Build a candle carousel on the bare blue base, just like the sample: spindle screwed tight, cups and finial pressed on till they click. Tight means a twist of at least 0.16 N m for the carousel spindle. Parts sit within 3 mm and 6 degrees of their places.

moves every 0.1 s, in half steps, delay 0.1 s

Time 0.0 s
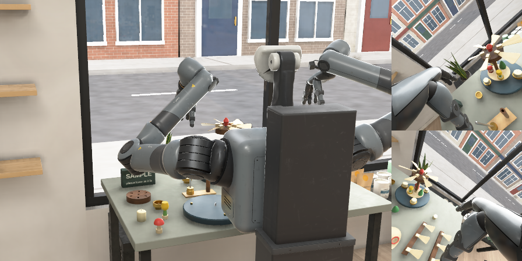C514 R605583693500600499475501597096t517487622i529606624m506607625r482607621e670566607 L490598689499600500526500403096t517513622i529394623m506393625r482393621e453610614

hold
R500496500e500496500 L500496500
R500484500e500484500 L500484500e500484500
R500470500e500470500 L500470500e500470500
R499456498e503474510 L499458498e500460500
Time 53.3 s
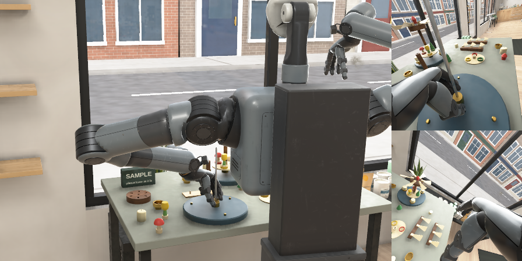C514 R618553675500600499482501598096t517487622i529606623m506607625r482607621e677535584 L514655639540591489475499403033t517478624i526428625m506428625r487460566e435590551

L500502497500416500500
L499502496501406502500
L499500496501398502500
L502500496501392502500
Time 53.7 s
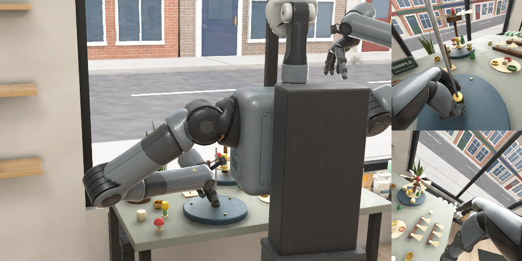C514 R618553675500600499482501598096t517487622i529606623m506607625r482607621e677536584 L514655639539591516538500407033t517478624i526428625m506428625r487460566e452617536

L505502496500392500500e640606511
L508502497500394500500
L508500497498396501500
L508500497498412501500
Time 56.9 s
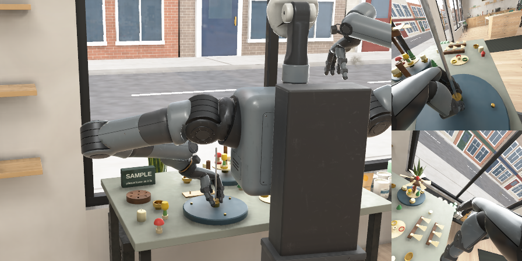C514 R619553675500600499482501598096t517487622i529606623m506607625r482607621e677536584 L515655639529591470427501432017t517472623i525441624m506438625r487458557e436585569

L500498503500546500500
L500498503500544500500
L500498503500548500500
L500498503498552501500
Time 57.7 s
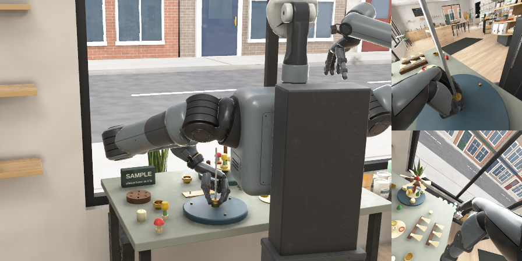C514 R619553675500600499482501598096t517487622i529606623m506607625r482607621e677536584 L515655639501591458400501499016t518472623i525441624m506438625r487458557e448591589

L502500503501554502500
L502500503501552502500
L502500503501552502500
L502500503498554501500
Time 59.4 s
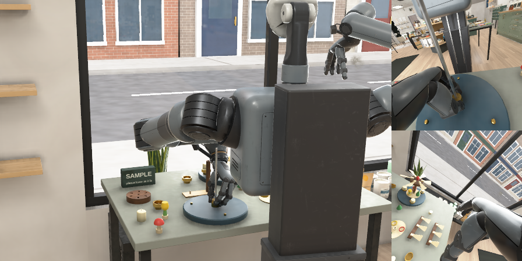C514 R618553675500600499482501598096t517487622i529606623m506607625r482607621e677536584 L514655639469591472435501576016t517472623i525442624m506438625r486457556e465590606

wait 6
L501500502t501471490i499514495m500518491
L502500503500494500500t500488497i500505498m500507497
L502500506500468500500t500501500i500499500m500499500
L499500506500438500500t500501500
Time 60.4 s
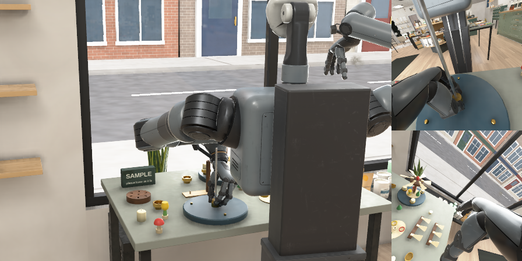C514 R618553675500600499482501598096t517487622i529606623m506607625r482607621e677536584 L514655639470591471431501573018t517473624i525441625m506437625r486457556e463590605

L496500505500412500500t500501500i500499500m500499500
L494500505500394500500t500502500i500499500m500498500e422496424
L492500503499388498500t500504499i500495499m500495499r500500501e415490406
L491498502500386497500t500506499i501489499m500492499r500501505e418480397
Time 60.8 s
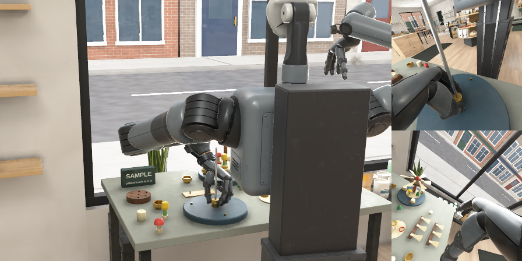C514 R619553675500600499482501598096t517487622i529606623m506607625r482607621e677536584 L515655639494591458401500514024t517476624i525437625m506434625r486457556e448590590

L492498499500384500500t500503500i501489499m500494499r500503506
L493500498500388500500t500500501i501494500m500497500r500502507
L495500496500408497500i500500501r500501505
L496498495500430497500t500498500m500501500r500500504
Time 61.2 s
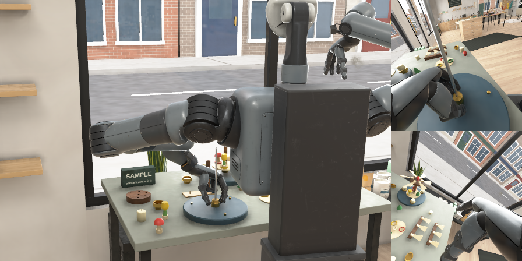C514 R618553675500600499482501598096t517487622i529606623m506607625r482607621e677536584 L514655639526591467423499437036t517480624i526427624m506428624r487460563e436583569

L498500497502440499500
L500500497502442499500
L502500493502442499500e501546429
L502500493502440499500
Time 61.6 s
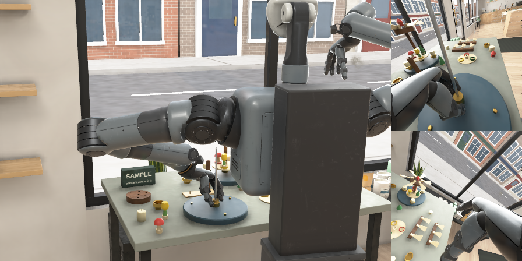C514 R618553675500600499482501598096t517487622i529606623m506607625r482607621e677536584 L514655639538591482458499409033t517478623i526429625m506429624r487460566e433585557

L498500494502438499500
L498500497502438499500
L499502498500440500500
L500500500500452500500
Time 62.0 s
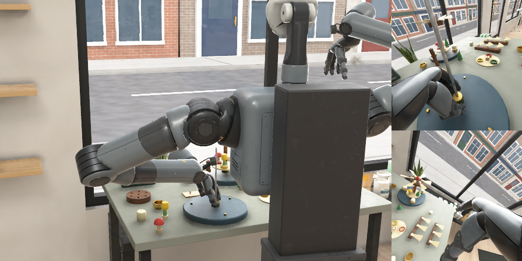C514 R618553675500600499482501598096t517487622i529606623m506607625r482607621e677536584 L514655639542591501502500400033t517478623i526429625m506429624r487460566e440602542

L500498500501474502500
hold
hold
L498502501
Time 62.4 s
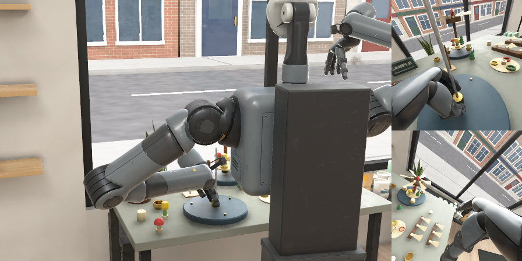C514 R618553675500600499482501598096t517487622i529606623m506607625r482607621e677536584 L515655639541591508518500402033t517478623i526429625m506429624r487460566e443607540

Lt500496500i499506499m500505500
hold
L500498500500502500500t500496500i499506500m500505500
L500498500500504500500t500501500i500504500m500505500
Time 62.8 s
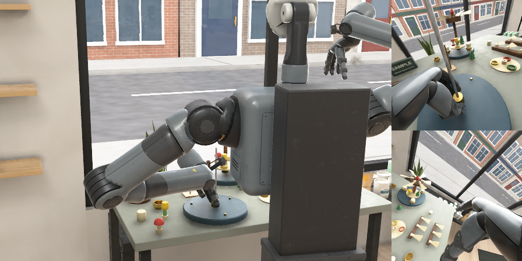C514 R618553675500600499482501598096t517487622i529606623m506607625r482607621e677536584 L515655639541591508518500402026t517475624i525434624m506433624r487460566e443607540

L500500500500508500500i500504500m500505500
L500500500500512500500i500505500m500505500
L500500500500520500500t500499500i500501500m500501500
L500502500500530500500t501486497i500505498m500505497r500500499
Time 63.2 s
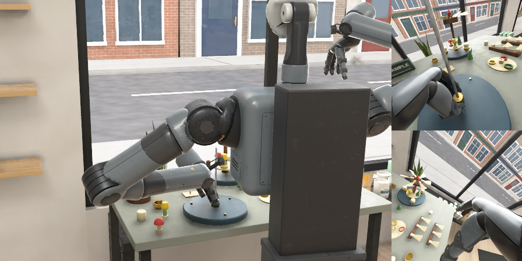C514 R618553675500600499482501598096t517487622i529606623m506607625r482607621e677535584 L514655639541591505511501401023t517477624i525438625m506437625r487460566e441603542

L503502500500542500500t502472491i499512495m500511494r500500497
L504500502499552498500t504463485i499519493m500517492
L504500502499558498500t503471489i499515494m500515493r500500497
L502500503500558500500t504474491i499514495r500500497
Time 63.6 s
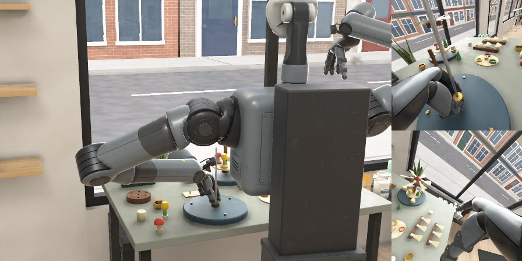C514 R618553675500600500482500598096t517487622i529606623m506607625r482607621e677535584 L514655639541591490477500403018t516472623i525438624m506437624r487460564e434588554

L502500503500558500500t505470489i499516494m500517492
L501500502500558500500t505467486i499518493m500518491r500500497e503470560
L501500502500558500500
L504500502500560500500r500499497
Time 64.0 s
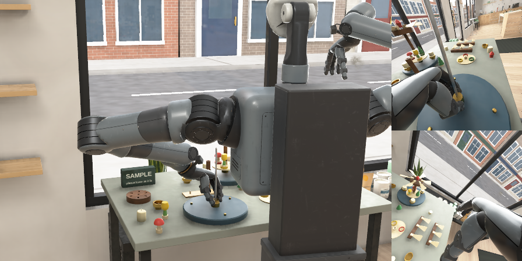C514 R619553675500600499482501598096t517487622i529606623m506607625r482607621e677536584 L514655639533591474438500421018t517472623i525438624m506437624r487459560e434580567

L504500502500560500500
L504500499500560500500
L504500499500560500500r500499498
L506500498500560500500
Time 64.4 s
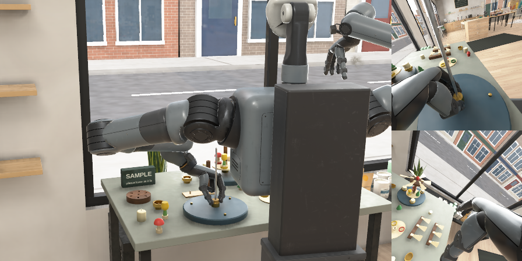C514 R618553675500600499482501598096t517487622i529606623m506607625r482607621e677536584 L514655640519591463410501455018t519472623i525438624m506437624r487458558e440586578

L505500496500560500500
L503498498498560501500
L503498498500560503500t499466486r500499500
L503500498501560502500e544502557
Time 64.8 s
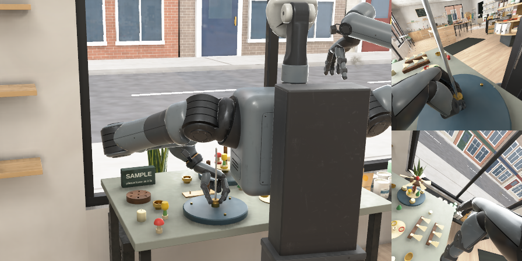C514 R618553675500600499482501598096t517487622i529606623m506607625r482607621e677536584 L515655639502591458400501498017t522472623i525439624m506439623r486458556e448590590

L502500496500554500500
L500500497498538501500t497467485m500515493
L499500496500526503500
L499500496501522502500t494467485
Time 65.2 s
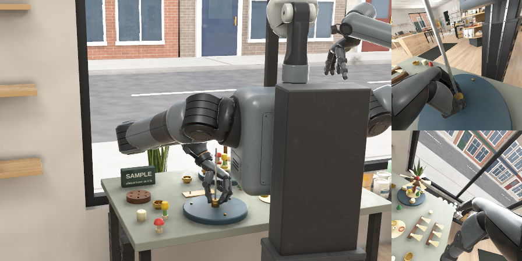C514 R619553675500600499482501598096t517487622i529606623m506607625r482607621e677536584 L515655640488591460405501531016t523472623i525439624m506439623r486457556e455590598

L498500497500522500500
L498502497498522501500
L500500500500496500500
Lt494468486i499514494m500517493
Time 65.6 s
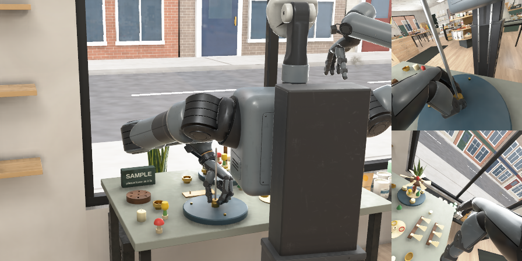C514 R619553675500600499482501598096t517487622i529606623m506607625r482607621e677536584 L515655639483591462410501543015t522471623i525441624m506438623r486457556e456590599

hold
hold
R504502502
L502500503500502500500
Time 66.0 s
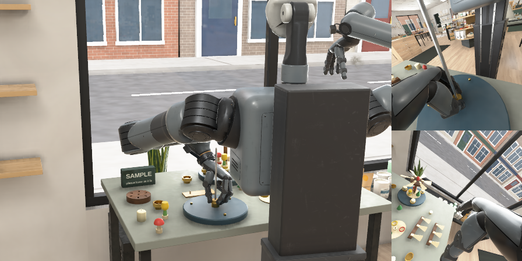C514 R618553675500600499482501598096t517487622i529606623m506607625r482607621e677535584 L514655639486591461407501538015t520471623i525441624m506437624r486457556e455590598

L501500502500510500500
L500500500500518500500
Lt495468486m500518492
L500500500
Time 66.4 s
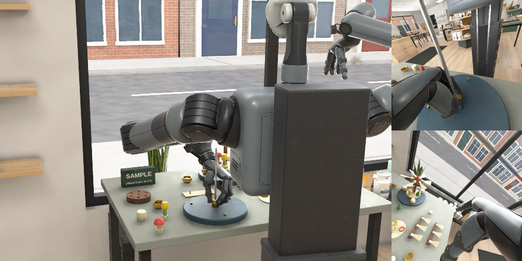C514 R619553675500600499482501598096t517487622i529606623m506607625r482607621e676534583 L514655638483591462411502545015t520471623i525441623m506438624r486457556e457590600

R497500500 L500500500501502502500
hold
Lt494468485i499512495
L501500502500504500500
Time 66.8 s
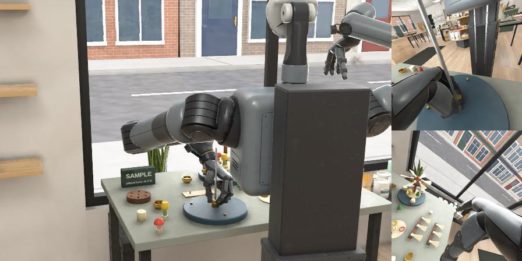C514 R618553675500600499482501598096t517487622i529606623m506607625r482607621e677535584 L514655638482591463411501545015t520471623i525441623m506437624r486457556e457590599

L501500502500512500500
L501500502500520500500
R501500502
Lt493468485
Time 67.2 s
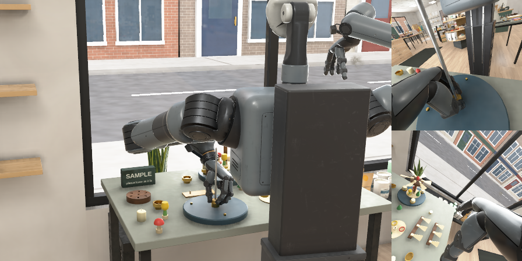C514 R618553675500600499482501598096t517487622i529606623m506607625r482607621e677535584 L514655638479591464415501552014t519470623i524443623m506437624r486457556e458590601

Lt495469486i500508497m500520491
L505502506
L502502503500500500500
Li500506498m500521490
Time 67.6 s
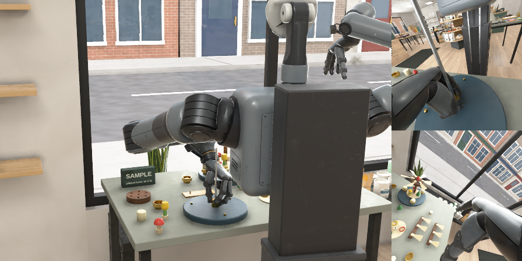C514 R618553674500600500482500598096t517487622i529606623m506607625r482607621e677535584 L514655638479591464415501552012t516469622i524445622m506436624r486457556e458590600

hold
hold
L505502506t498476491i500504499m500518492
L507502510t499490497i500501499m500507497
Lt500501500i500499500m500500501
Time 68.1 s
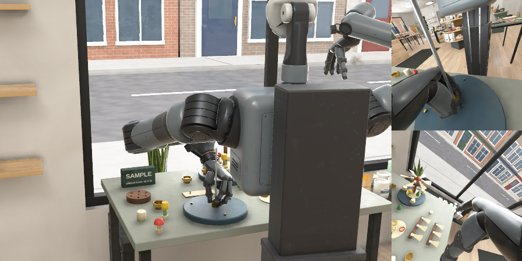C514 R618553674500600500482500598096t517487622i529606623m506607625r482607621e677535584 L513654638479591464415501552012t516469622i524446622m506435625r486457556e458590601

Lt499501500i500499500m500499500
Lt499501500i500499500m500499500
L505502506500498500500t498502499i500498499m500498499
Lt498504499i501494500m500496499r500501501
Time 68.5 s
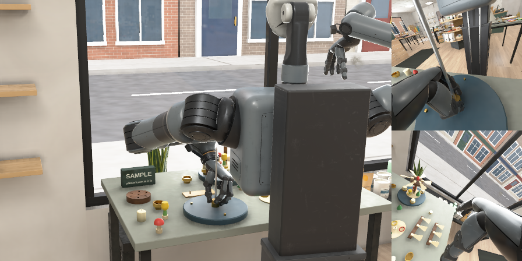C514 R618553675500600499482501598096t517487622i529606623m506607625r482607621e677535584 L514655638479591464415501553018t517472623i524443623m506433625r486457556e458590601

L505500504t499506500i501488501m500494499r500501505
R500500503 Lt500506501i501486502m500496500r500503506
Lt501503502i501490502m500499501r500502507
Lt501500501i500497501r500501505
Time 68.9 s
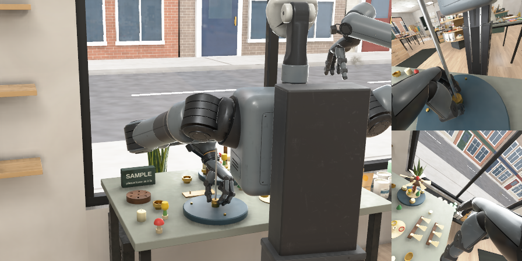C514 R618553675500600499482500598096t517487622i529606623m506607625r482607621e677537585 L515655639479591464415501552034t516479623i526429624m506428624r487459561e459590601

R499500498 L497498500t501503500i500497500m500497500r500500504
L501486504t500508500i501492500m500491500
L506472511t500511500i501490500m500489499
L510456520503500500500i501492500m500492500
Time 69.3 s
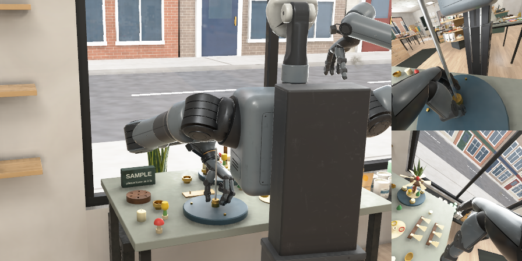C514 R618553675500600499482501598096t517487622i529606623m506607625r482607621e677537585 L515653639480591464414501552045t517484623i526423624m506422625r487460566e459589602

L510446530504498499500
L500448543506494495500
L483460553510492493500
L458474550515490493500
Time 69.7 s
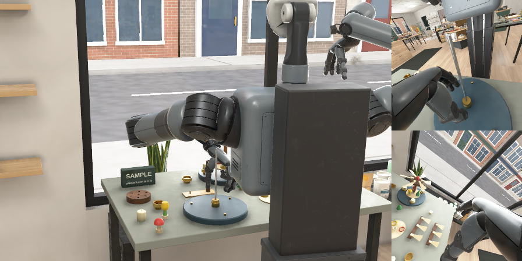C514 R618553675500600499482501598096t517487622i529606623m506607625r482607621e677537585 L516642647483593467413501549056t517490623i527417624m506417625r487460566e460585604

L434482538520486493500
L409488517523482490500e437480448
Re499496496 L392494494527482489500e422478421
L386502477530480490500e419478401
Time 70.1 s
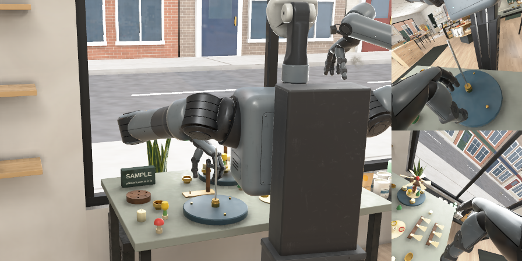C514 R618554675500600499482501598096t517487622i529606623m506607625r482607621e677537585 L500639654492598480408500539056t517490623i527417624m506417625r487460566e448581594

L386508467527480489500
R503500498e498492494 L390520466521486494500
R503500500e498494494 L400530471515490496500
R501500502e499498498 L425540482
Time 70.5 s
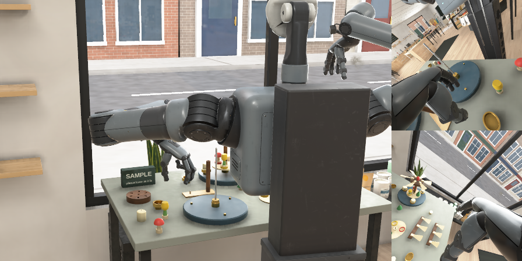C514 R618553675500600499482501598096t517487622i529606623m506607625r482607621e677536584 L476642648499600498404499528056t517490623i527417624m506417625r487460566e436578574

L448544492
L473538498
L489524499
L499512498501500502500
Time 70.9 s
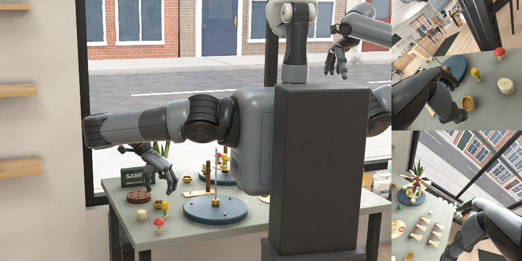C514 R618553675500600499482501598096t517487622i529606623m506607625r482607621e677536584 L466650646500600500404500527056t517490623i527417624m506417625r487460566e436580572

L500506500
L499504498
hold
R498500501 L500500500
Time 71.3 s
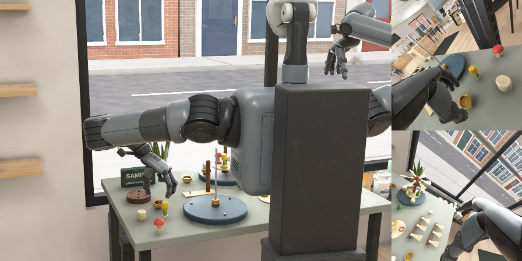C514 R618553675500600499482501598096t517487622i529606623m506607625r482607621e677536584 L466651646499600500404499527056t517490623i527417624m506417625r487460566e436580572

hold
hold
hold
hold
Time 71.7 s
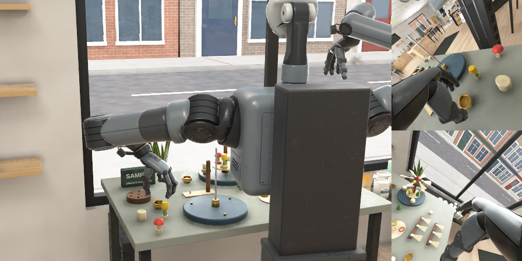C514 R618553675500600499482501598096t517487622i529606623m506607625r482607621e677537585 L466651646499600500404499527056t517490623i527417624m506417625r487460566e436580572

L499518498t500496500i500503500m500503500
L500534497t500494500i499505500m500505500
L502536499t500494500m500505500
L500528500t500495500i500505500m500505500
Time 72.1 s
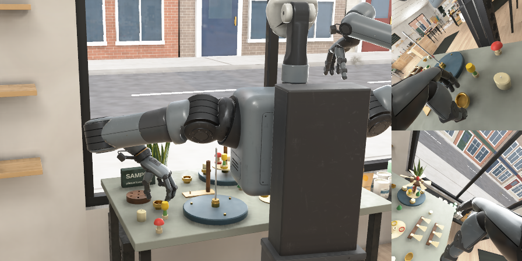C514 R618553675500600499482501598096t517487622i529606623m506607625r482607621e677537585 L466657646499600500404499527047t517485623i526421624m506421625r487460566e437583573

L499520498t500496500i500505500m500505500
L500512500t500497500m500505500
L500504500t500497500i500504500m500505500
R502500499 Lt500496500i500504500m500505500
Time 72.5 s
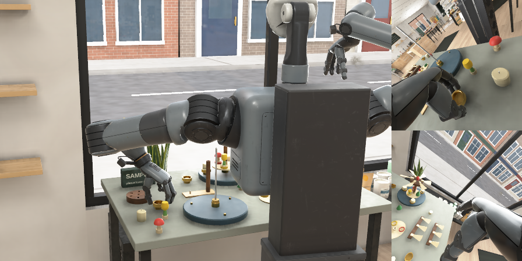C514 R618553675500600499482501598096t517487622i529606623m506607625r482607621e677537585 L466660645499600500404499527038t517481624i526426624m506427625r487460566e437584573

Lt500496500i500504500m500505500
Lt500501500i500504500m500501500
Lt500496499i500501500m500502499
R498500501 Lt501486497i500504499m500506497r500500498
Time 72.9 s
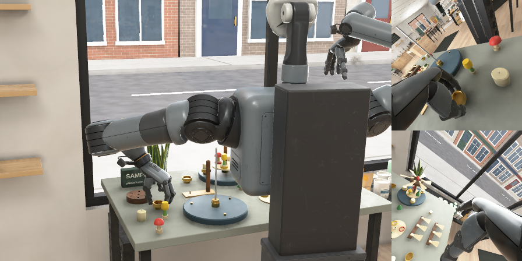C514 R618553675500600499482501598096t517487622i529606623m506607625r482607621e677535584 L466660645499600500404499527035t517481624i526429625m506430625r487460566e437584573

Lt502477495i499508498m500510496r500500497
R500500500 Lt502476494i499510497m500511496
Li499511497m500512496r500500497
Lr500500497
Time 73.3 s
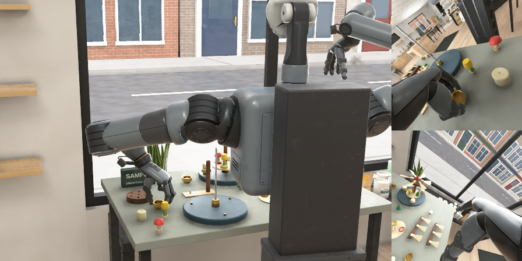C514 R618553675500600499482501598096t517487622i529606623m506607625r482607621e677536585 L466660645499600500404499527031t517477623i526429624m506430624r487460563e437584573

Li499511498
Lt501484497i499508499m500509498r500500497
L500498500
L500486500r500499497
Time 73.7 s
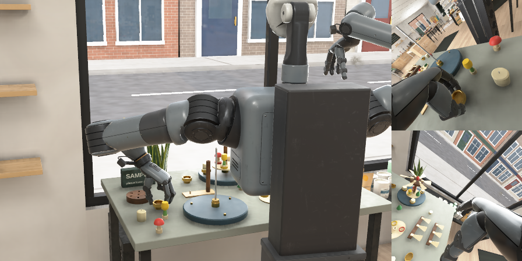C514 R618553675500600499482501598096t517487622i529606623m506607625r482607621e677536585 L466660645499600500404499527032t517478624i526429625m506430625r487460560e437584573

L502474499
L512460499500498500500e492476496
L525450496500496500500r500499499
L548450493500494500500
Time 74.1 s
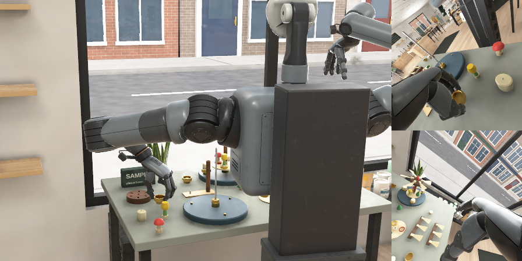C514 R618553675500600499482501598096t517487622i529606623m506607625r482607621e677537585 L468652645499600500403499525032t517478624i526430625m506430625r487458557e435580571

L571454491499494498500
L585462490499492498500
L587470489500492500500
L577488489500494500500
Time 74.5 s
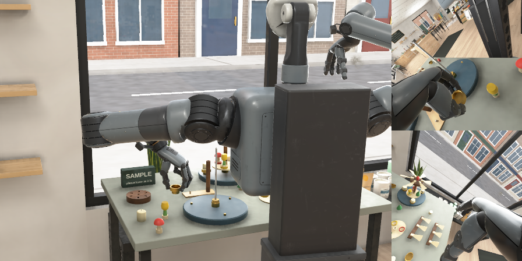C514 R618553675500600499482501598096t517487622i529606623m506607625r482607621e677537585 L486643643499600500402499520032t517478624i526430625m506430625r487458557e435577571

L558504491499494498500
L534514494e503504508
L514516499
L504512499502500499500
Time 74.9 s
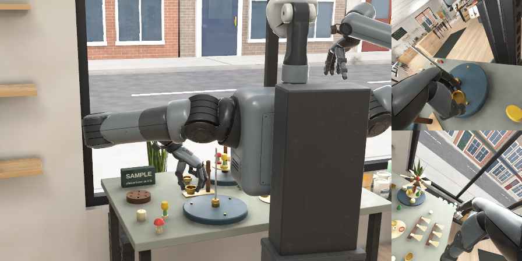C514 R618553675500600499482501598096t517487622i529606623m506607625r482607621e677537585 L494645642499600499401499517032t517478624i526430625m506430625r487458557e435579572

L502508499
hold
hold
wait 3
L498516501498500501500
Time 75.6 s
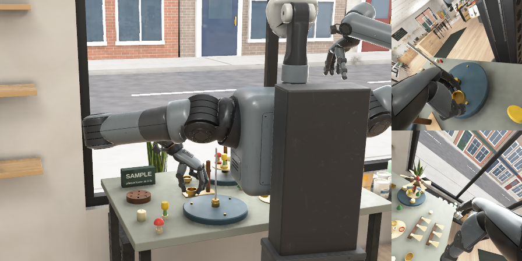C514 R618553675500600499482501598096t517487622i529606623m506607625r482607621e677537585 L494646642500600500401500517032t517478624i526430625m506430625r487458557e435579572

L498530501497500502500
L500528500
L500520500
L500516500
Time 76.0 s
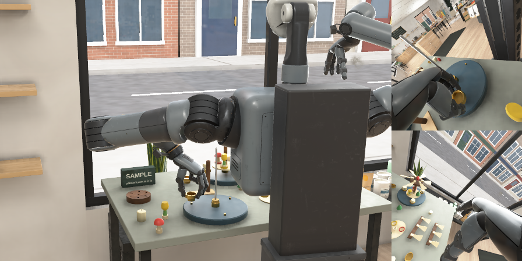C514 R618553675500600499482501598096t517487622i529606623m506607625r482607621e677537585 L494652642499600498401499517032t517478624i526430625m506430625r487458557e436582573

L500514500
L500512500
L500510500
L500508500
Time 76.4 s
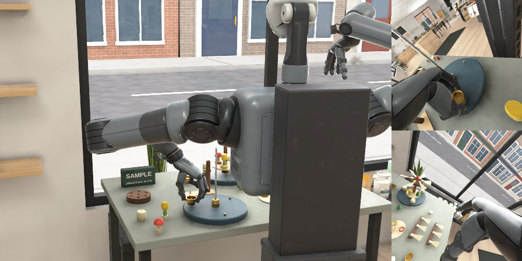C514 R618553675500600499482501598096t517487622i529606623m506607625r482607621e677537585 L494654642499600499401499517031t517478624i526430625m506430625r487458557e437583573

L499508498t501481495i499509498r500499499
L497508500t502479494i499510497m500510496
Lt502477493i499511497m500512496
Lt502477494
hold
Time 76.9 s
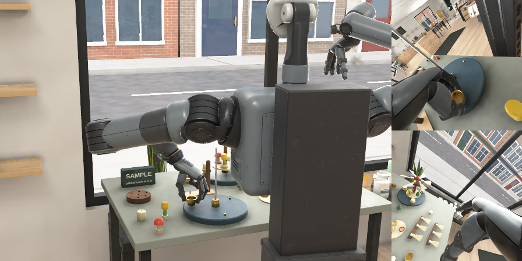C514 R618553675500600499482501598096t517487622i529606623m506607625r482607621e677537585 L494655642499600499402499517031t516477623i526430624m506431624r486457556e437583573

hold
L497500500
L497496500
L498496501
hold
L499496498
hold
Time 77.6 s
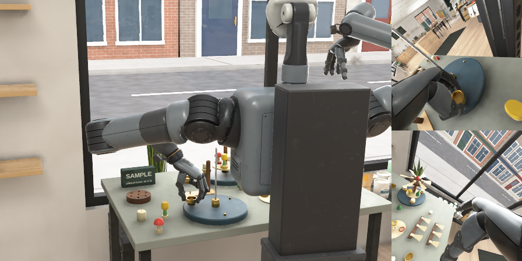C514 R618553675500600499482501598096t517487622i529606623m506607625r482607621e677537585 L494654642499600499401499517031t516477623i526430624m506430625r486457556e437583573

Lt502483496i499508498m500509497
L500498500t501494499i500503499m500503499
L500500500t500501500i500499500m500499500
Lt500501500i500499500m500499500
Lt500502500i500499500m500498500
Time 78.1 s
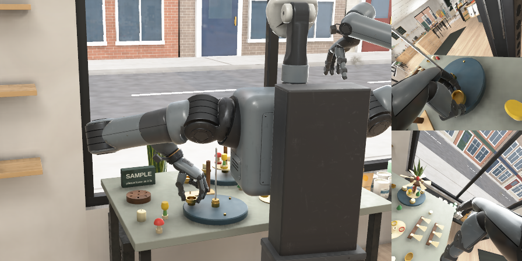C514 R618553675500600499482501598096t517487622i529606623m506607625r482607621e677537585 L494654642499600499401499517036t517480624i526427624m506427625r486457556e437583573

Lt500502500i500498500m500498500
Lt500505500i501495500m500494500r500501502
R502500499 Lt500506500i501493500m500494500r500501505
Lt500504500i500496500r500501505
Lr500501505
Lr500501505
